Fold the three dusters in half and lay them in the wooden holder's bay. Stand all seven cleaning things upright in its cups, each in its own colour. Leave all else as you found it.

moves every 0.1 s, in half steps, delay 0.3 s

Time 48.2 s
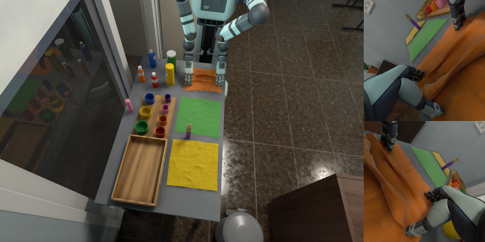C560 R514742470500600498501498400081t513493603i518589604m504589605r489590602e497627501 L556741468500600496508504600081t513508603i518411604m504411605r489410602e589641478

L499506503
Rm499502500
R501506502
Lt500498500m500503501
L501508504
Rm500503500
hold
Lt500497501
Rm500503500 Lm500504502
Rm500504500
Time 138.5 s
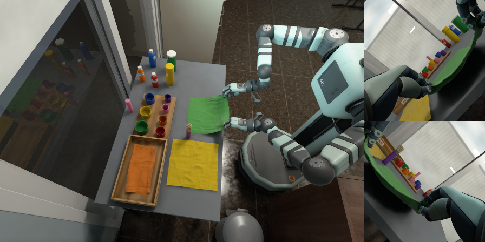C560 R559721421453588502412453504000t513539601i518548605m503547604r489544603e609668481 L553721375452587512585549480000t513466605i518458605m505462605r490462602e613664297

R473440506500502483500r500499500e494416492 L473448506495500482500
R477442506499502481500t502511495e499416491 L474448508493498483500e474468540
R484440501497504485500e499422484 L476444507494498485500
R495444496499508491500e498430472 L481448501494500485500
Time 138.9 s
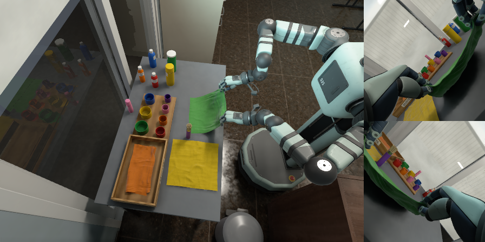C560 R552709422464593502407464504000t513539602i517547605m503547604r489544603e607654480 L547711376462592510590539479000t513466605i518458605m505462605r490462602e610659301

R507442486501512497500e495430457 L488442496498504489500
R521444478501514502500e500416442 L496444491501512497500
R530446473502518503500e510398426 L503444483499516503500
R534448472502520503500e522394415 L508444480501518504500
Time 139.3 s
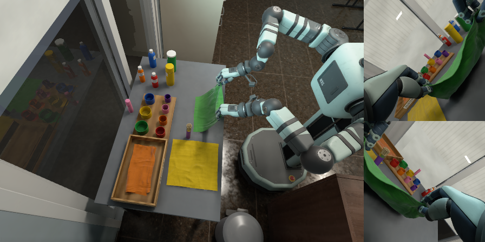C560 R550697422473596502404473508000t513539602i517548605m503547604r489543603e607638475 L542700377473596507594528478000t513466605i518458605m505462605r490462602e607651306

R535448474501520504500e532404415 L510444479502520506500
R536446475502518506500e539414418 L511442480502520506500
R536448475501518504500e542430423 L510444483502518506500
R533452478501518504500e543444432 L510446483503516505500
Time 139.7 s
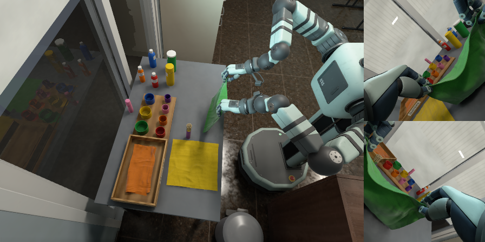C560 R556686416471596507407471520000t513539602i517548605m503547604r489543603e611616458 L542688373473596511590529468000t513466605i518458605m505461605r490462602e611647300

R526462482501514504500e538460445 L510458486502514503500
R520472487499510503500e527474462 L506468491499510503500
R513484494e516488477 L502482496499506503500
R507494500500502500500
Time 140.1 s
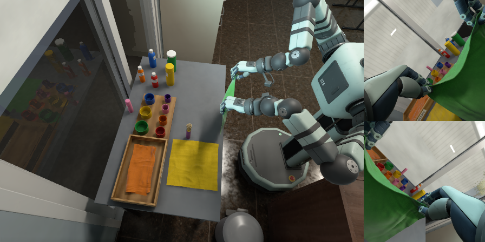C560 R563676411469594512411467532000t513539602i517548605m503547604r489543603e621603443 L544676369471594516584534457000t513466605i518458605m505461605r490462602e616645294

L502498503
hold
R501498502
hold
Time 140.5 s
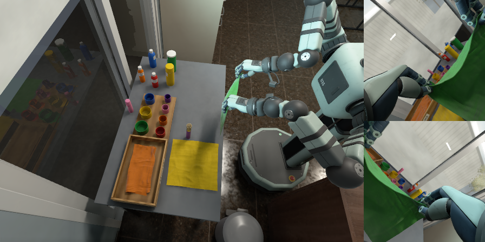C560 R565673410469594513413466535000t513539602i517548605m503547604r489543603e623601441 L545673368470594517582535454000t513466605i518458605m505461605r490462602e617644293

hold
hold
hold
R501498504
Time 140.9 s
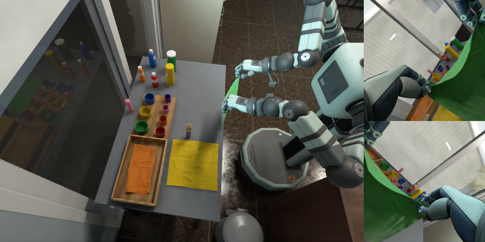C560 R565673410469594513413466535000t513539602i517548605m503547604r489543603e623601441 L545673368470594517582535454000t513466605i518458605m505461605r490462602e617644293

L502500503
hold
hold
hold
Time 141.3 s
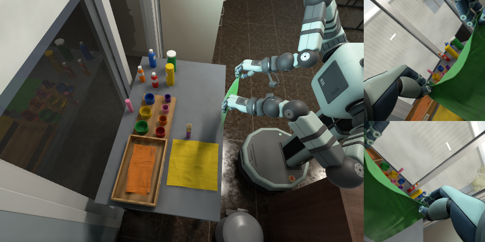C560 R564673410469594513413466535000t513539602i517548605m503547604r489543603e623601441 L545673368470594517582535454000t513466605i518458605m505461605r490462602e617644293

hold
hold
hold
hold
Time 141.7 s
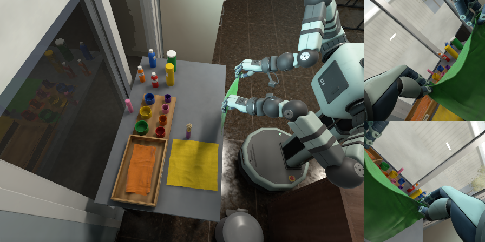C560 R564673410469594513413466535000t513539602i517548605m503547604r489543603e623601441 L545674369470594517582535454000t513466605i518458605m505461605r490462602e617644293

B500500501
B503499508
B508498521
R501500502 L501498502 B514496537
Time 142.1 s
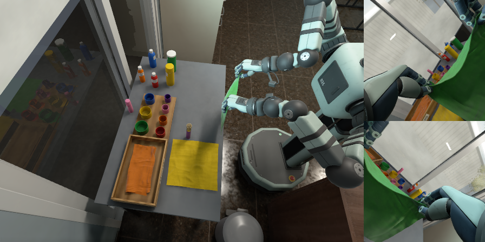C560 R564673410469594513413466535000t513539602i517548605m503547604r489543603e623601441 L545674369470594517582535454000t513466605i518458605m505461605r490462602e617644293

B519495550
B523494562
B526494568
B527494572
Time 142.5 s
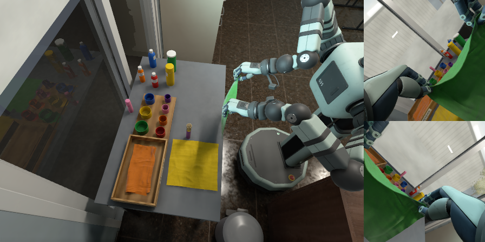C560 R560673401468594510410466528000t513539602i517548605m503547604r489543603e613601435 L543673359469594515585535461000t513466605i518458605m505461605r490462602e622644287

B527494571
B525495567
B522495560
B518496549
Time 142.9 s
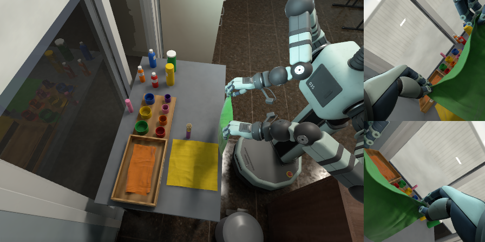C560 R549673377466594503406466509000t513539602i517547605m503547604r489543603e595601421 L542674331467594508591534479000t513466605i518458605m505461605r490462602e634644278

B513496536
B508498521
B505499507
B509499500
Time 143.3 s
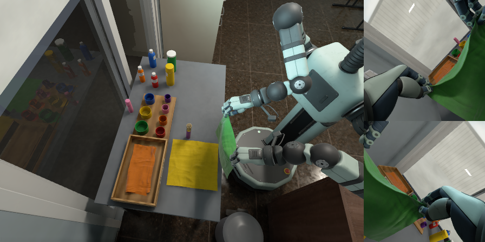C560 R545673355466594498406466493000t512539602i517547605m503547604r489543603e584601408 L546674309466594502594535494000t514466605i518458605m505462605r490462602e645644272

B519497499
B531495500
B540493500
B545492500
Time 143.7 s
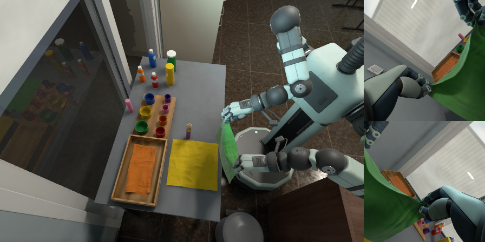C560 R544672352466594497407466491000t512539602i517547605m503547604r489543603e580601405 L545673306465594501594535496000t514466605i518458605m505462605r490462602e642644271

B546492500
L506496505500500500500 B544493500
B539494500
B531495500
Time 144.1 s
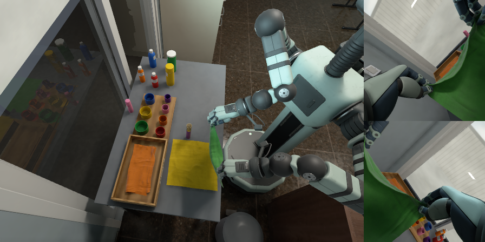C560 R525674346467594497406466491000t512539602i517547605m503547604r489543603e561601400 L526674300466594502594534497000t514466605i518458605m505462605r490462602e623644265

B520496500
B509498500
B508502494
B517508482
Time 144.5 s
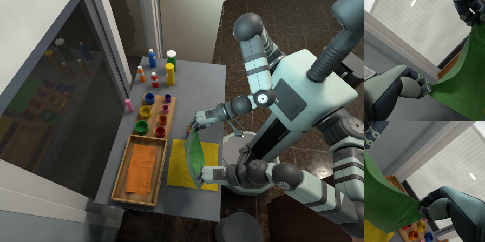C560 R510673341466594497406466491000t512539602i517547605m503547604r489543603e549601396 L512674296466594502594534497000t514466605i518458605m505462605r490462602e611644261

B529513468
B538516460
B541516458
B538515462
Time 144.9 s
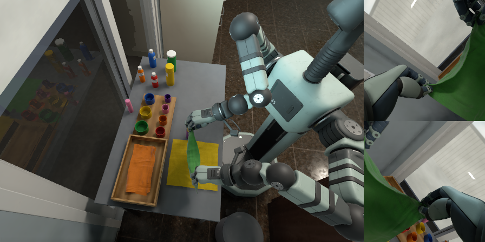C560 R507672343465594498406465495000t512539602i517547605m503547604r489543603e544601394 L507672297465594502593535493000t514466605i518458605m505462605r490462602e599644257

B529511470
B516506483
hold
hold
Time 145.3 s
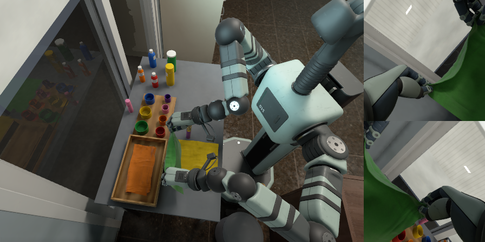C560 R487674342467594503406467506000t513539602i517547605m503547604r489543603e534601391 L481675297467594507592534482000t513466605i518458605m505462605r490462602e573644248

hold
L496502498
hold
hold
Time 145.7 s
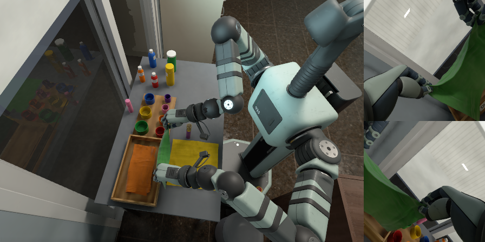C560 R487673345466594503406466507000t513539602i517547605m503547604r489543603e533601392 L481673300466594507592535480000t513466605i518458605m505462605r490462602e571644248

hold
hold
hold
hold
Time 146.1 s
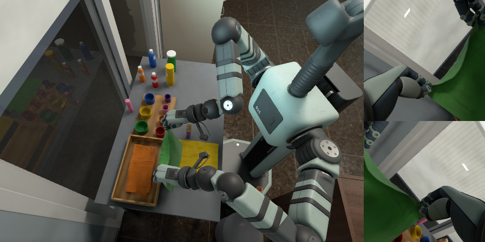C560 R486674344466594503406466507000t513539602i517547605m503547604r489543603e533601391 L479674299467594508592534481000t513466605i518458605m505462605r490462602e571644248

hold
hold
hold
hold
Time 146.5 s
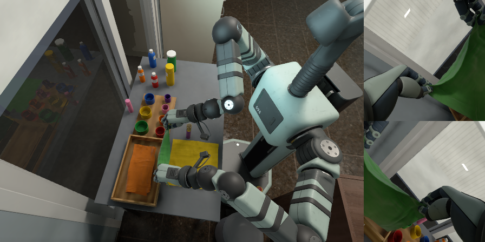C560 R486673344466594503406466507000t513539602i517547605m503547604r489543603e533601391 L480673299466594508592534481000t513466605i518458605m505462605r490462602e571644248

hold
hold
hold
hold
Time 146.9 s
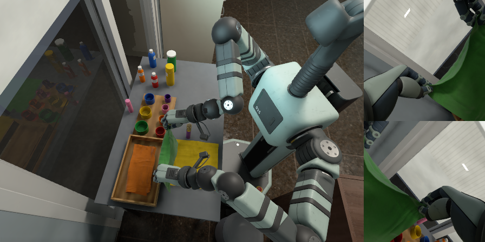C560 R486673344466594503406466507000t513539602i517547605m503547604r489543603e533601391 L480673299466594508592534481000t513466605i518458605m505462605r490462602e571644248

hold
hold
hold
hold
